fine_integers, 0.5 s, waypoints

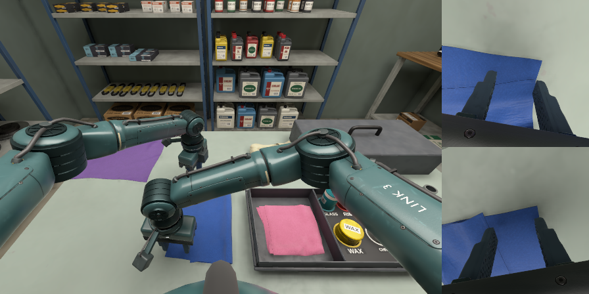R 324 115 35, 0 1 -100, 10 99 1, 46. L 567 89 48, 1 2 -100, 93 -36 0, 45. Base. Head 0 40. Camera 114 0 546, 77 0 -64, 0 -100 0
32357,11512,3550,-1633,-31364,-96,4607,56723,8919,4793,-25804,-17713,-246,4506,0,0,0,3,6969

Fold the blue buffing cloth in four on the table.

32376,11492,3564,-1634,-31367,-98,4607,56707,9557,3499,-25121,-18667,-239,4506,0,2,0,3,6982
